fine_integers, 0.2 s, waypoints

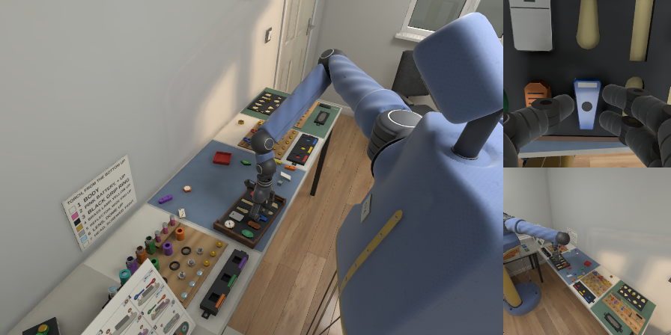R 404 -465 858, 0 0 -100, -41 -91 0, 27, tips 0 -25 175, 15 25 177, -15 24 178. Base. Camera 383 504 1901, 6 -77 -63, -99 -14 7
40372,-46461,85751,30698,-6663,31,2739,0,-2511,17546,1517,2509,17724,-1517,2447,17762,0,0,0

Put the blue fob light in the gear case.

40075,-47563,87671,30555,-7326,19,3261,0,-2916,17652,1517,2771,17783,-1517,2752,17762,2,3,-1
